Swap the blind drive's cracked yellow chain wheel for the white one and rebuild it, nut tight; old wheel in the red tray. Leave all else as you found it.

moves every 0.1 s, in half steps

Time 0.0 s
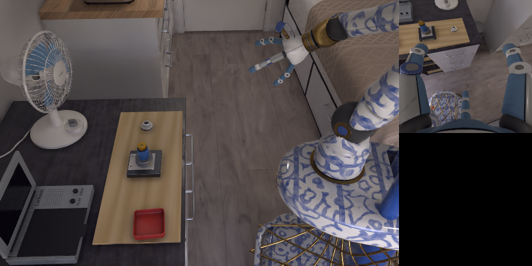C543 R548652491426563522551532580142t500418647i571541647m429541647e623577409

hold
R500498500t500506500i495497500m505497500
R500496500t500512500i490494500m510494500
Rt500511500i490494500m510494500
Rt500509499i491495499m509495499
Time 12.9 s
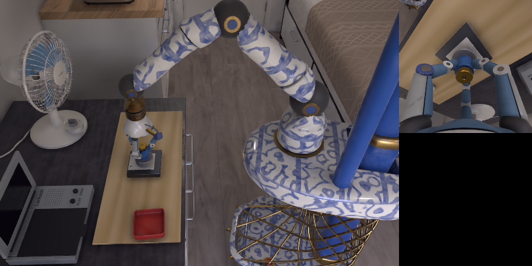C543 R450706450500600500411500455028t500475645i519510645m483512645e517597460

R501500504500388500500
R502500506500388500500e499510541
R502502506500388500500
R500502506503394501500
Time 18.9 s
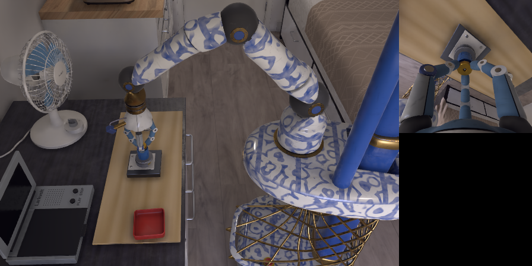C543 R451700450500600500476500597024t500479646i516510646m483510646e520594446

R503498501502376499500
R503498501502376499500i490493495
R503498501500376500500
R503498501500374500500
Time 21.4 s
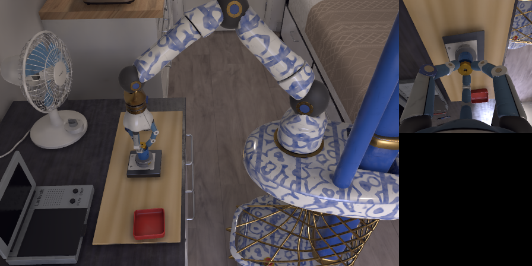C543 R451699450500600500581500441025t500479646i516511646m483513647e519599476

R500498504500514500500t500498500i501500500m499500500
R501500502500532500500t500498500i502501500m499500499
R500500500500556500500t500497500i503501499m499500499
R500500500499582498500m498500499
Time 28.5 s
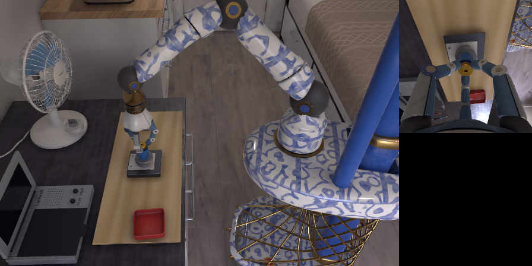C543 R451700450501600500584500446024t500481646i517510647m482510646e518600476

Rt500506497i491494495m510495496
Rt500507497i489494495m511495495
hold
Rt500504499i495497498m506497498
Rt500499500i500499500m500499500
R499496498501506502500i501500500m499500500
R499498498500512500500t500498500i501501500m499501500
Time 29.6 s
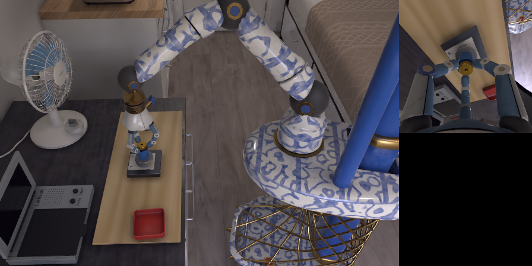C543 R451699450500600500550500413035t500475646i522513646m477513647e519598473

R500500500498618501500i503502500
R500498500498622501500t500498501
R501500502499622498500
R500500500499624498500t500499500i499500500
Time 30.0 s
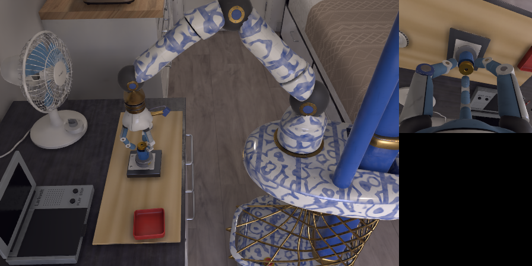C543 R451699450500600500465500406039t500473647i524514647m476514647e519596466

R500500500500624500500
R500498500500622500500
R500498500500622500500
R500500500500622500500
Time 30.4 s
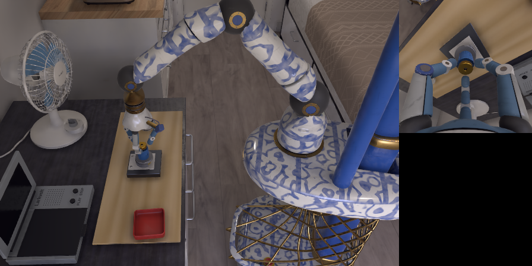C543 R451699450500600500405500467039t500473646i523514647m476514647e520595459

R500500500500624500500
R500500500498624501500
R500500500498622501500e502498478
R501500502500622500500
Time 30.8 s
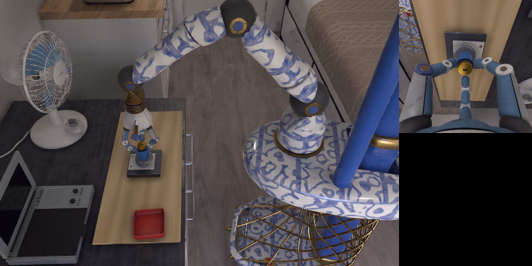C543 R451699450500600500415500553039t500473646i523514647m476514647e520594453

R500500500500622500500
R499500498500622500500
R500500500500624500500
R501500502500624500500
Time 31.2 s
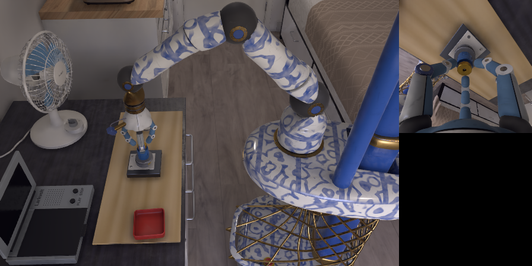C543 R450699450500600500488500599039t500473646i523514647m476514647e520595447

R502500499500622500500
R502500499500622500500
R500500500500622500500
R500500500500624500500
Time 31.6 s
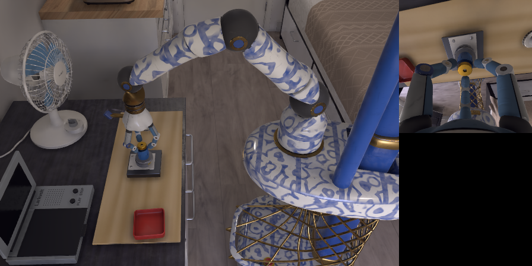C543 R451699450500600500569500573039t500473646i523514647m476514647e520596440

R500498500500598500500
R500500500500556500500
R500500500500520500500
hold
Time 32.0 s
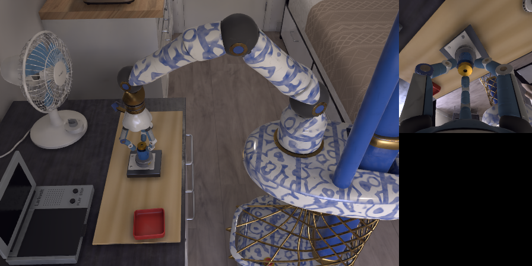C543 R451699450500600500590500543039t500473646i523514647m476514647e520597436

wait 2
Rt500504500i496497500m505497500
hold
Rt500504500i496497500m505497500
Rt500504500i496497500m505497500
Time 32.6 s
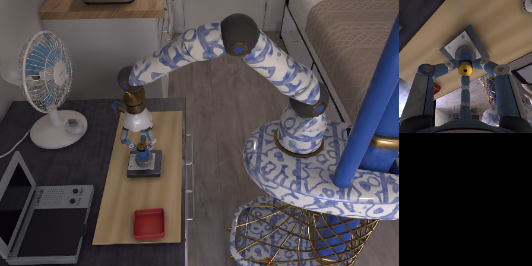C543 R451699450500600500590500544031t500476646i520512647m480511647e520597436

Rt500504500i496497500m501500500
Rt500504500i495497500
Rt500501499i498499499m503498498
Rt500504498i495497497m509495496
Rt500506497i492496495m511493495
Ri492496496m510494496
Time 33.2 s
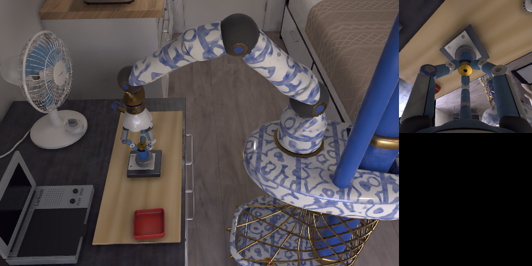C543 R451699450501600500590499544025t500479646i517509646m482510647e520597436

R500498500501486502500
R500498500501460502500
R501498502500428500500t500506498m510495496
R499498503500400500500i492495497m511495496
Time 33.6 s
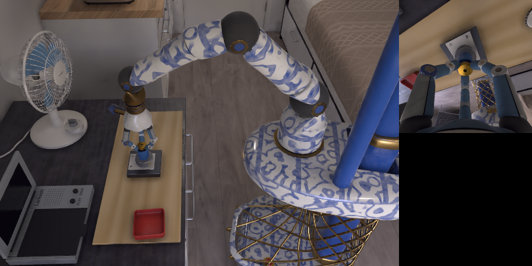C543 R451699450500600500575500566025t500479646i516510646m481509647e520596438

R500498500500384500500t500507497i492495496m512496495
R500498500500380500500t500508497i491494496m513495495
R498498501500378500500t500509496i490494495m513495494
R499498503501378502500
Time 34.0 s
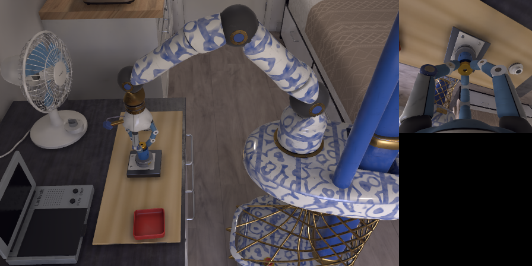C543 R451699450500600500500500600024t500479646i516509646m482509647e520595445

R501498502501378502500
R501498502500378500500
R499498503502378499500
R499498503502376499500
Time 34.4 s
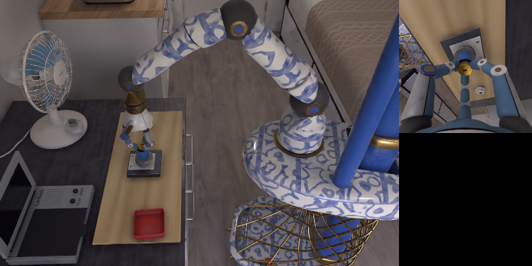C543 R451699450500600500423500564024t500479646i516509646m482509646e520594451

R499498503500376500500
R499498503500378500500
R501498502500378500500m512497495
R501498502502378499500
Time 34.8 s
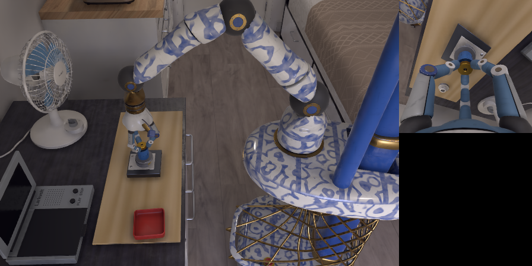C543 R451699450500600500400500492024t500479646i517509647m483508646e520594458

R499498503502378499500
R498496501500378500500t500508497i489493494
R500496500500378500500
R501498502501378502500
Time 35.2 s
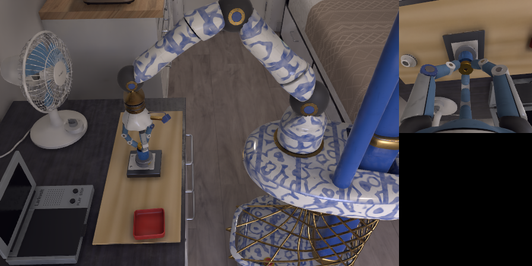C543 R451699450500600500443500418024t500480646i518510647m484509646e519596464

R501498502501378502500
R501496502500378500500e496512540
R501498502502376499500
R501498502503376501500
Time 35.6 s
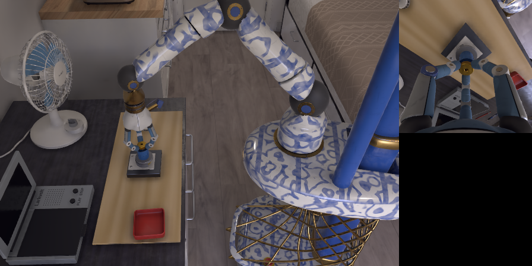C543 R450699450500600500538500407024t500481646i518510647m484511646e519598472

R501500502500392500500
R501500502500416500500
R501496502500448500500
R501490502500476500500
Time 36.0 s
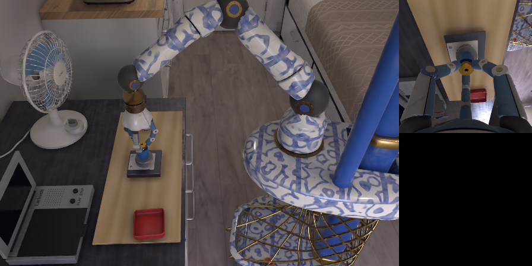C543 R450699450500600500585500447024t500481646i518510647m484511647e519600477

R501486502500494500500
R501482502
R501484502
R502490499
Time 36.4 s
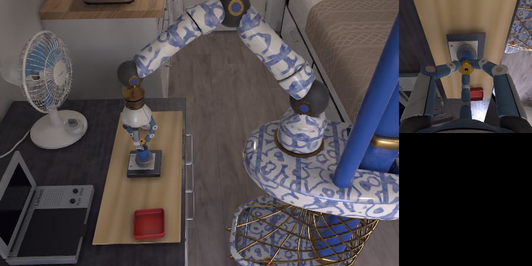C543 R450696450499600500586500449023t500481646i519510647m484510646e520599477

hold
Rt500501500i493499498m505497498
Rm505497498
hold
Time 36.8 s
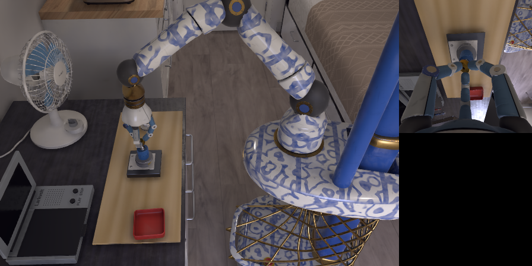C543 R451695450500600500586500449016t500484645i514505645m486508645e520598477

Rt500499500i496500499m505498498
hold
Rt500500499
R500502500499500503500t500501500
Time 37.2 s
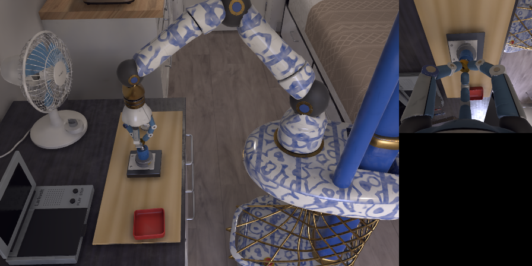C543 R451695450500600500586500449016t500484644i514505645m485507645e520598477

R503502501497500510500
R505502502494500513500
R505500502493500515500
R505502502493500515500
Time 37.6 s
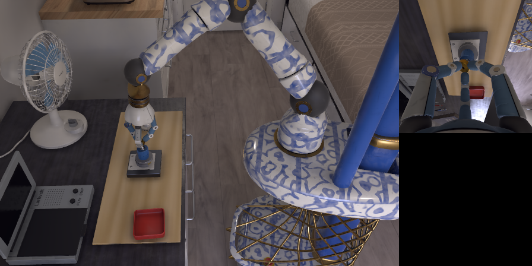C543 R451695450491600496586506449016t500484645i514505645m485507645e524595478

R505502502493500515500
R505502502493500515500
R505502502495500515500
R504502500496500512500
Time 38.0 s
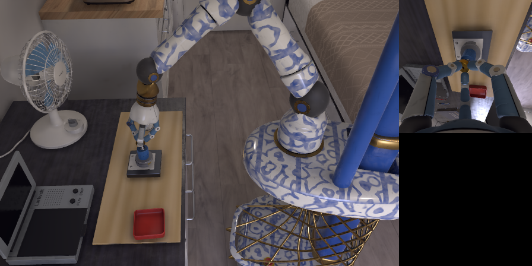C543 R452695450480598492585513449016t500484645i514505645m485507645e529592480

hold
hold
R500500500
hold
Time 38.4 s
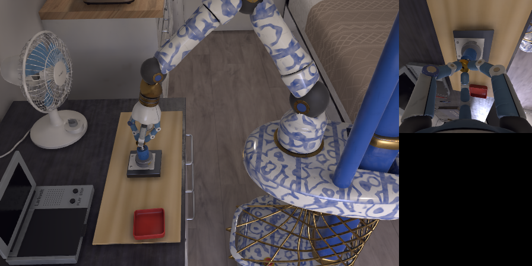C543 R452695450478597491584515448016t500483645i514505645m485507645e530591480

hold
R501502502498500505500
R503502501496500512500
R505502502496500517500
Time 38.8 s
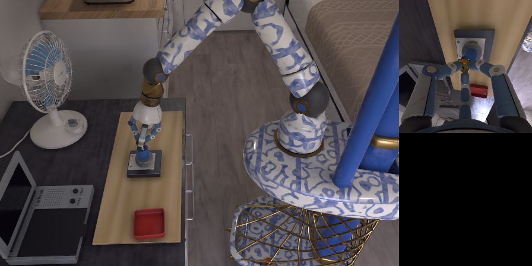C543 R452695451474596490584517448016t500484645i514506645m486507645e532590480

R505502502496500517500
R505502502495500515500
R504502500495500515500
R503502501495500515500i496500498
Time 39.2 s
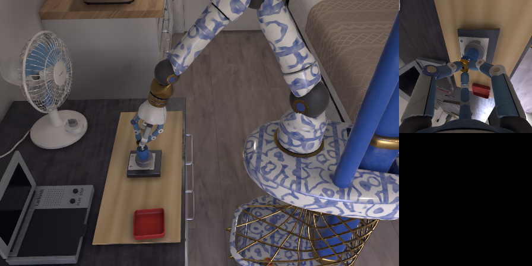C543 R453696451463592487581525447016t500484645i514506645m486507645e536587480

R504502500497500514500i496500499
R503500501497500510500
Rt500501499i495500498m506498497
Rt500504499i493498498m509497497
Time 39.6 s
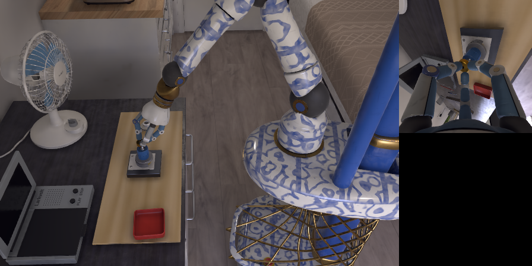C543 R453696451456589485579530447015t500485645i513506645m486507645e538586480

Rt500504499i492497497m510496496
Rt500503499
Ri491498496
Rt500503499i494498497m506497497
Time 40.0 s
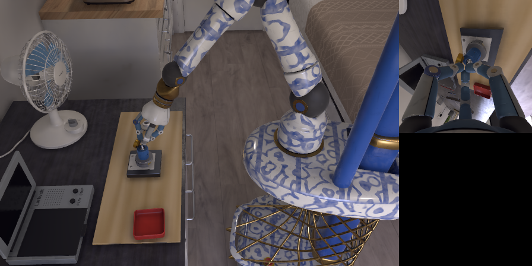C543 R453696451457589485579530447002t500488643i507503642m493503642e538586480

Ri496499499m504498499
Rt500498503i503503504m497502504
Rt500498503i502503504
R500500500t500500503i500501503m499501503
